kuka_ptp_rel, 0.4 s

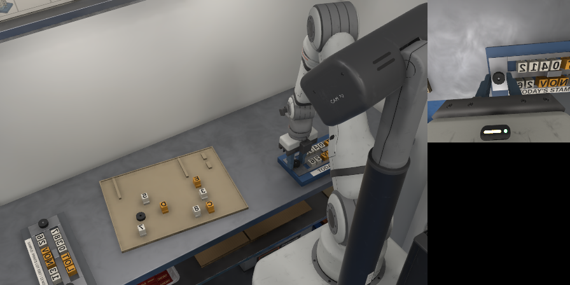R joints 23 42 120 0 17 157, 472 -176 46, 1 0 -100, 0 -100 0, 34. Torso joints 586. Base. Camera -361 558 1159, 64 -34 -68, -50 -86 -4

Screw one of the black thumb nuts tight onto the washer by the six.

PTP_REL {A1 -0.06, A2 0.06, A3 -0.08, A4 0.27, A5 0.04, A6 -10.69}
